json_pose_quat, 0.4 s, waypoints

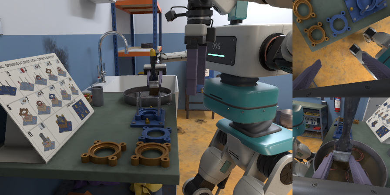R 262 -374 72, 34 83 -44, 92 -39 -3, 50. L 321 163 186, 0 0 -100, -65 -76 -1, 128. Base. Camera 648 726 331, -28 -92 -27, -95 30 -2
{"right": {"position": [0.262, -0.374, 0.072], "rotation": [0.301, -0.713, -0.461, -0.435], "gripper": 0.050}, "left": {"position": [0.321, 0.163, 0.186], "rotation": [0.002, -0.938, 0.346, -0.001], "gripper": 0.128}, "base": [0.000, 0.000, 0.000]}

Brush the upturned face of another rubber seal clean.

{"right": {"position": [0.220, -0.357, 0.071], "rotation": [0.280, -0.707, -0.470, -0.448], "gripper": 0.040}, "left": {"position": [0.320, 0.163, 0.187]}}
